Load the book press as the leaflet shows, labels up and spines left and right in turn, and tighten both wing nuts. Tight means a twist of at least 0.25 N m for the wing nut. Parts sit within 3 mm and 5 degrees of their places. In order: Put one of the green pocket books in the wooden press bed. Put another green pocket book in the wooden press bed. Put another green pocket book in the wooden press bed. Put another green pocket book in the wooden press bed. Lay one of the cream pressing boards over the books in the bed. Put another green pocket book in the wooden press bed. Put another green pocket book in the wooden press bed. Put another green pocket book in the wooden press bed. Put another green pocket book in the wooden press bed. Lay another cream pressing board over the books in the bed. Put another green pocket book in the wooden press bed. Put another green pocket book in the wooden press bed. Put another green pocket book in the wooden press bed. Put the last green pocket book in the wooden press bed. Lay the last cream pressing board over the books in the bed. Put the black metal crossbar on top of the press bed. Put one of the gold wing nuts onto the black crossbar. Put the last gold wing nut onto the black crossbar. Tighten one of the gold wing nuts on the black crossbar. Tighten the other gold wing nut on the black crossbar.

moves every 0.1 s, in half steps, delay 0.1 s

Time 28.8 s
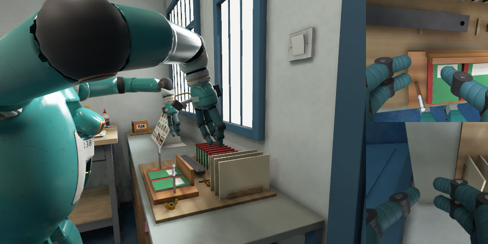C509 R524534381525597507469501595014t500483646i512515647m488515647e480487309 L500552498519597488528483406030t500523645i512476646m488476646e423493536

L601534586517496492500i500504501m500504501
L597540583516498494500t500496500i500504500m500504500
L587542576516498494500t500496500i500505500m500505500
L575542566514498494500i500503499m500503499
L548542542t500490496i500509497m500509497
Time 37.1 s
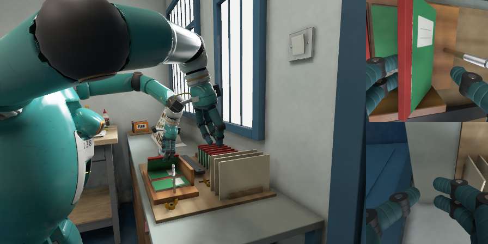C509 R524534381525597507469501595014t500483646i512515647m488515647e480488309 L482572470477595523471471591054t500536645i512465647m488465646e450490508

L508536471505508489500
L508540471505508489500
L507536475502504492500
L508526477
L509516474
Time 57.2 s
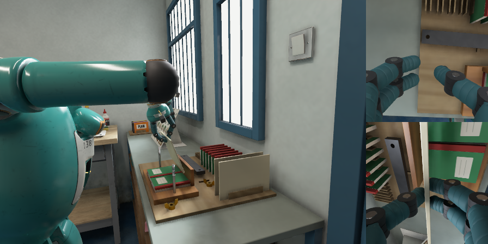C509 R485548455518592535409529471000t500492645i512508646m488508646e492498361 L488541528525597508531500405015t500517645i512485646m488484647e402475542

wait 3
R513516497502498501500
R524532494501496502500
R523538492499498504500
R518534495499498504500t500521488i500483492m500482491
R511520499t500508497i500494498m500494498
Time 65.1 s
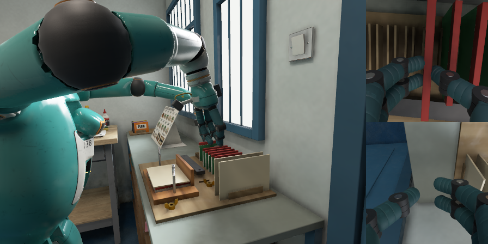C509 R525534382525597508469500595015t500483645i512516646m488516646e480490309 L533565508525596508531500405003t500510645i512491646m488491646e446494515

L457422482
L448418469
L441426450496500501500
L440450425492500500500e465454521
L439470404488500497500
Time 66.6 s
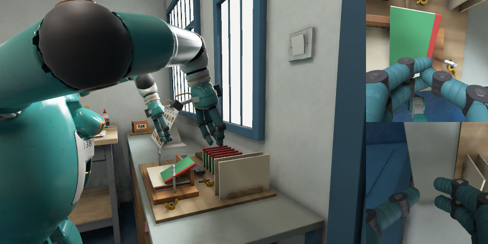C509 R525534382525596508469500595015t500483645i512516646m488516646e480490309 L486550440533593483530473409000t500503643i512496646m488496646e441477517

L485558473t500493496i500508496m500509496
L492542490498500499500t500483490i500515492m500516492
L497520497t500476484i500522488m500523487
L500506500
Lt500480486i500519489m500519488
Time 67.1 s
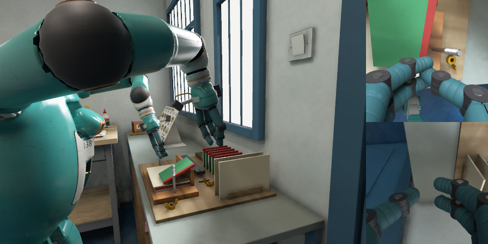C509 R525534382525597508469500595015t500483645i512516646m488516646e480490309 L483560436533592481530471409000t500500642i512499645m488500645e445483515

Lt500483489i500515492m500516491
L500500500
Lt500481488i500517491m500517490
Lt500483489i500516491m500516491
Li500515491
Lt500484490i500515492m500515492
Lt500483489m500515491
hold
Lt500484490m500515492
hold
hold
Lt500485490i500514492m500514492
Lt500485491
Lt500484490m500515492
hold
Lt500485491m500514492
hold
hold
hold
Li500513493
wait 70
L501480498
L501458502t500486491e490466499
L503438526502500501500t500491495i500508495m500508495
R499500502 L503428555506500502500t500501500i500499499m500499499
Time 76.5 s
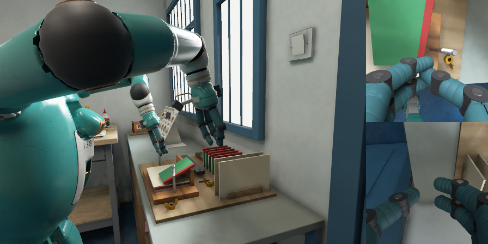C509 R525534382525596508469500595015t500483645i512516646m488516646e480490309 L484554437533592482530471409000t500500642i512499645m488499645e442477517

R491498516501500498500 L503436588508500502500t500514503i500487501m500487501
R482494534 L506446612510500503500t500509503i500493501m500493501
R466494563501500496500e521494537 L506452622511500505500t500516503i500487501m500487501
R453496589502500494500t500499500i500501500m500501500e530494558 L505454624511500505500t500506501i500495501m500495501
R444496605502500492500 L507464626512500503500t500512500i500489500m500489500
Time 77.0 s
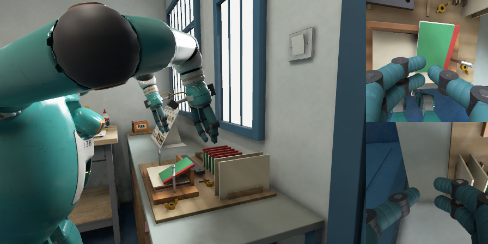C509 R519533392527596509469500595015t500483645i512516646m488516646e485489318 L485538464531595489531479407008t500513645i512488646m488488646e422470531

R440496610504500493500t500496500i500505500m500504500 L507474626513500504500t500504500i500496500m500496500e435492532
R445504603504500495500t500492500i500508500m500508500 L506494628513500506500t500506500i500494500m500494500e443498526
R453510589501500496500t500496500i500504500m500504500 L506508628513500504500t500501500i500499500m500499500
R459516574501500496500t500490500i500510500m500510500 L504520628513500504500t500499500
R464522563501500496500t500496500i500504500m500504500 L505528626512500503500t500497500i500503500m500503500
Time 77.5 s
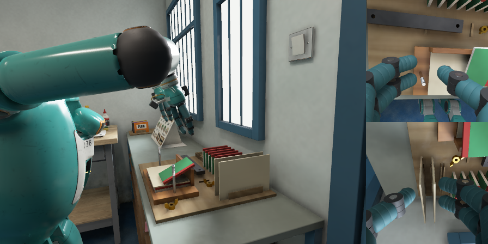C509 R504535421533594510470500595029t500476645i512523647m488523647e492490341 L487535503527596501531492405022t500520645i512481646m488481647e407471539

R471520554t500489500i500511500m500511500 L506524614512500503500t500493498i500505499m500505499
R474520549503498497500t500497500i500503500m500504500 L504520599510500503500t500498500i500502500m500503500
R477520546t500490500i500510500m500511500 L503516571508500502500t500496499i500503499m500503499
R475522545501500498500t500497500i500504500m500503500 L502510546t500491497i500506498m500507498
R475526545501500498500t500489500i500511500m500511500 L502504523t500501501i500500501m500500501
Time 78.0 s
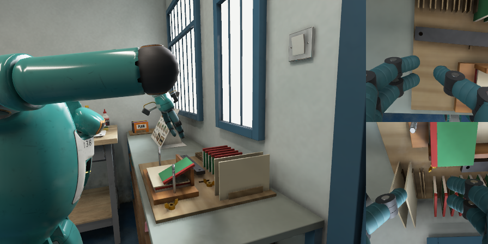C509 R497540433535593511469500595049t500466646i512532647m488533647e492494355 L488540526525597507531499405013t500515645i512484646m488485646e402475542

R476536543501500496500t500497500i500504500m500503500 Lm500498501e501492498
R480554536t500490500i500511500m500511500 L500500500502500501500t500506502
R485568525t500484500i500516500m500516500
R492576512t500479500i500523500m500523500 L501498498
R497580503t500478500i500522500m500522500e496540501
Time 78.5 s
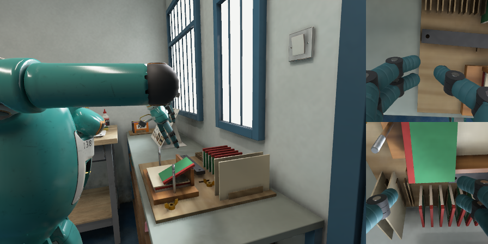C509 R492554443537592511469501595080t500451646i512548647m488548647e492503365 L488541528524597508531500405015t500517645i512484647m488484647e402473541

R500568500e497532497
R500548500502498499500i500507499
R500526500
R500506500500500500500
hold
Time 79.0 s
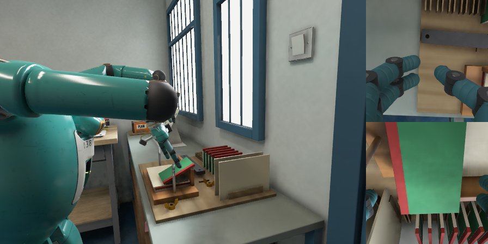C509 R492568443537592512469500595116t500433646i512566647m488566647e491508364 L488541528524597508531500405016t500517645i512484647m488484647e402473541

R500500500
hold
hold
R505516504t500504500i500498500
R511532505501500498500t500508501i500495501m500497501
R511536505t500502500i500499500m500501500
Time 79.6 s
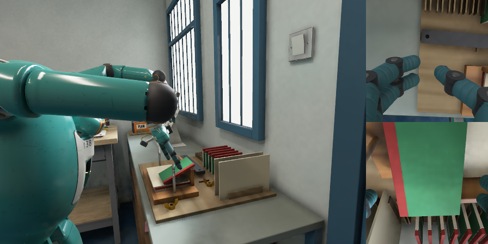C509 R493571444537592512469500595112t500436646i512564647m488566647e491510365 L488541528524597508531500405016t500517645i512484647m488484647e402473541

R511530505t500504501i500496501m500497501
R509524505t500499499i500498500m500499499
R508520502m500497499
R504512501t500499499m500498499
Rt500503500i500497500m500499500
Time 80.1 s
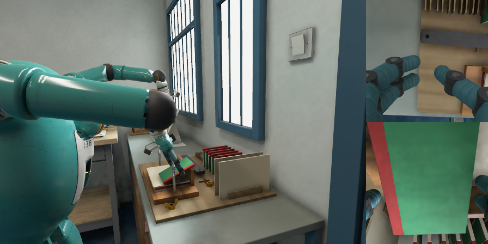C509 R495577445538592512469500595107t500437645i512561647m488562647e490514365 L488541528524597508531500405016t500517645i512484647m488484647e402473541

Rt500511502i500492501m500494502
Rt500502500i500499500m500498500
Rt500505501i500497501m500494501
Rt500494499i500498499m500499499
Ri500498499m500498499
Ri500498499m500498499
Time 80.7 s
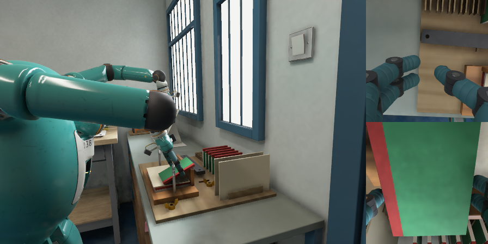C509 R495577445538592512469500595098t500441646i512555647m488557647e490514365 L488541528524597508531500405016t500517645i512484647m488484647e402473541

Ri500496499m500497499
Ri500495500m500496500
Ri500495500m500495500
Ri500494500m500495500
Rm500495500
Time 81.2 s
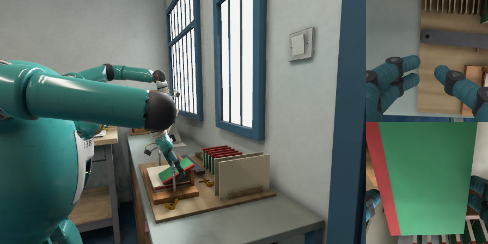C509 R495577445538592512469500595096t500438646i512551646m488552647e490514365 L488541528524597508531500405016t500517645i512484647m488484647e402473541

Ri500495500m500495500
Ri500499500m500495500
Rm500495500
Rt500507500i500498500m500499500
R500498500t500514501i500493500m500495500
R496490499t500520501i500488500m500490500
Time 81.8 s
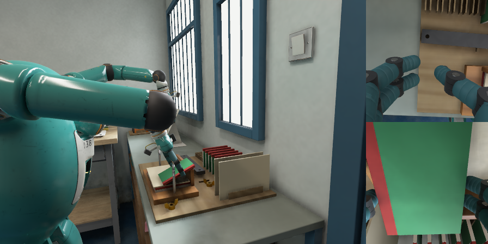C509 R495577445538592512469500595092t500439645i512548646m488548647e490514365 L488541528524597508531500405016t500517645i512484647m488484647e402473541

R494484498t500521501i500485500m500485500
R492480498t500519501
R492482498t500520500i500483499m500483499
R496490499m500484499
R498496499
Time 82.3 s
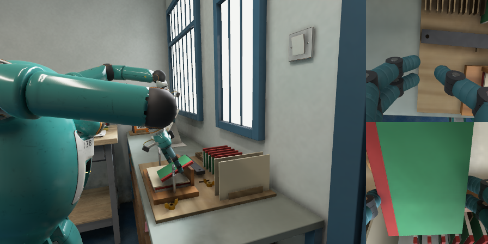C509 R494573444538592512469500595089t500441645i512548647m488548647e490512365 L488541528524597508531500405016t500517645i512484647m488484647e402473541

hold
hold
hold
R500486500
R501470498
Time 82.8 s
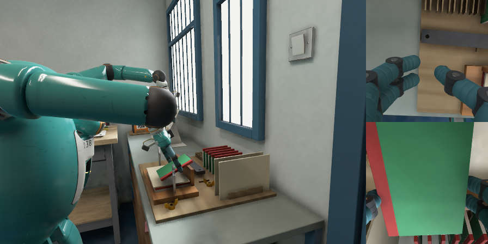C509 R494572444538592512469500595089t500441645i512548647m488548647e491511365 L488541528524597508531500405016t500517645i512484647m488484647e402473541

R503454497
R504444495502504501500
R504442495503520503500
R502450494502536507500
R501470496502546507500e497484524
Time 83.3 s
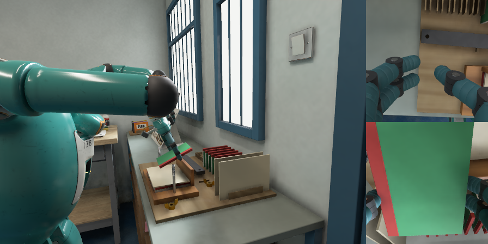C509 R494558443537593508483498599089t500441645i512548647m488548647e491504365 L488541528524597508531500405016t500517645i512484647m488484647e402473541

R504490495502552507500
R504496495502552509500
R504498495502552509500
R504498495502552507500e497486518
R503498497504552507500e498474516
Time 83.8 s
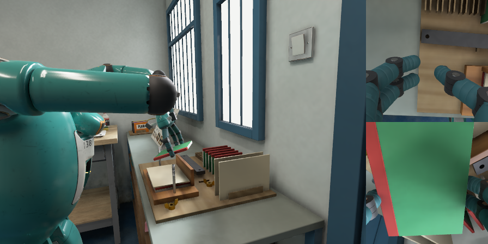C509 R495557441530595493532497595089t500441645i512548647m488548647e490503371 L488541528524597508531500405016t500517645i512484647m488484647e402473541

R505498497504552507500e499470512
R504498495504552507500
R504498493504552507500e498494508
R504498493504552507500e498486506
R505496495504552507500e499478504
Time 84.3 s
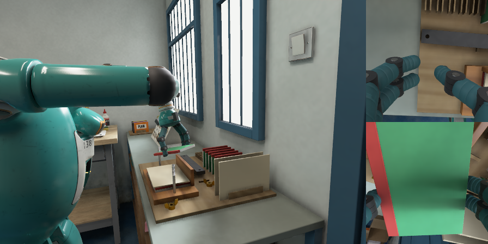C509 R496556439517597485574497567089t500441645i512548647m488548647e490498374 L488540528525597508531500405016t500517645i512484647m488484647e402473541

R504494495505552505500
R504490493507552504500
R505492491508552502500
R505490491508552500500
R504490493508552500500
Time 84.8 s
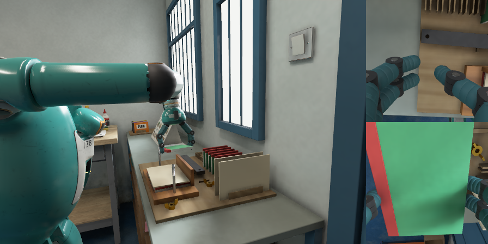C509 R497554437506599485597498522089t500441645i512548647m488548647e490498372 L488541528524597508531500405016t500517645i512484647m488484647e402473541

R504488493509552498500
R505488491509552498500e505494481
R505488491509552498500
R502488492509554498500
R504488493509554498500
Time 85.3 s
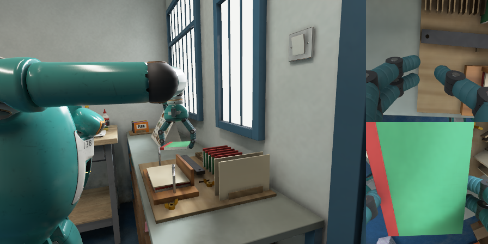C509 R498550435500600492594497467089t500441645i512548647m488548647e492498366 L488541528524597508531500405016t500517645i512484647m488484647e402473541

R504488493509552498500
R505488491509552498500
R503488490510552501500
R502490492516546509500
R505494491526538520500e503518445
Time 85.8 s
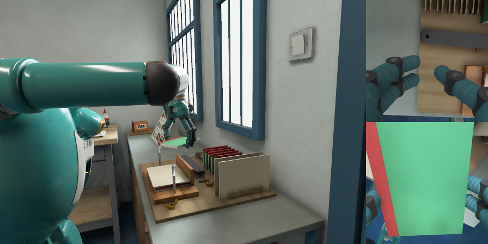C509 R499547433497600502571504430089t500441645i512548647m488548647e493499358 L488541528524597508531500405016t500517645i512484647m488484647e402473541

R505500491535522530500
R504502493544508537500
R504506495547502540500e488576439
R503506497549500541500
R503508497549500541500
